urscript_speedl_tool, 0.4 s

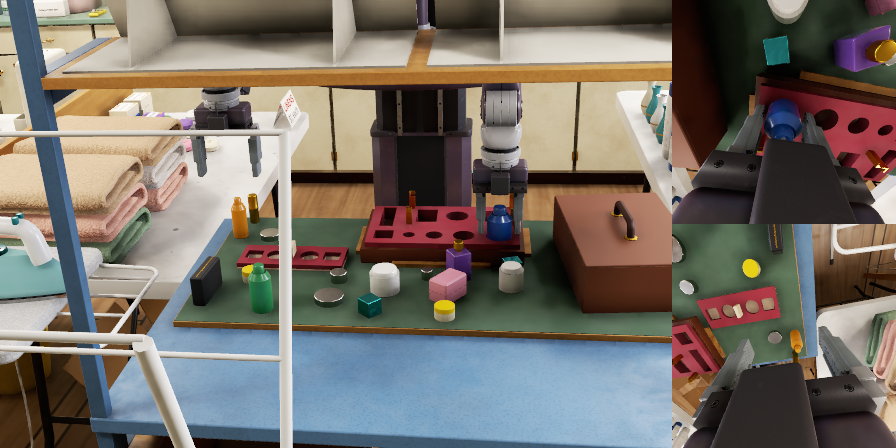R -231 558 1542, 0 100 0, -99 0 16, 94. L 262 676 1485, 0 100 0, -99 0 16, 54. Base. Camera 750, -2 40 91, 100 6 0

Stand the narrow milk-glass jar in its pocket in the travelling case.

speedl(in_tool([0.000, 0.000, 0.000, 0.00, 0.00, 0.00]), a=5) # right
rq_move(0) # right
speedl(in_tool([0.008, -0.001, -0.068, 0.00, 0.00, 0.00]), a=5) # left
rq_move(109) # left
set_base([0.000, 0.000, 0.000])
